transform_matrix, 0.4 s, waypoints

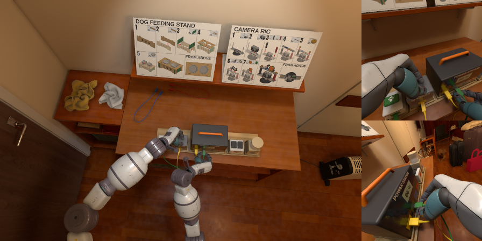R 711 -525 808, 67 -33 -66, -50 -86 -8, 3, tips 22 41 153, 25 72 155, 9 56 79. L 819 -418 886, -20 -39 -90, -90 44 1, 2, tips 21 -43 153, 24 -75 155, 9 -54 93. Base. Camera 443 -276 2181, 36 -13 -93, -32 -95 1
right matrix: 0.545 -0.501 0.672 0.711 -0.389 -0.861 -0.326 -0.525 0.742 -0.084 -0.665 0.808; gripper: 0.003; thumb: 0.022 0.041 0.153; index: 0.025 0.072 0.155; middle: 0.009 0.056 0.079
left matrix: -0.399 -0.896 -0.196 0.819 -0.809 0.444 -0.385 -0.418 0.432 0.005 -0.902 0.886; gripper: 0.002; thumb: 0.021 -0.043 0.153; index: 0.024 -0.075 0.155; middle: 0.009 -0.054 0.093
base: 0.000 0.000 0.000

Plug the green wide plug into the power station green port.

right matrix: 0.545 -0.502 0.672 0.715 -0.394 -0.861 -0.323 -0.526 0.740 -0.088 -0.667 0.808; gripper: 0.000; thumb: 0.028 0.067 0.144; index: 0.029 0.046 0.144; middle: 0.009 0.055 0.080
left matrix: -0.401 -0.896 -0.193 0.819 -0.810 0.445 -0.383 -0.418 0.428 0.003 -0.904 0.876; gripper: 0.012; thumb: 0.014 -0.031 0.154; index: 0.024 -0.074 0.156
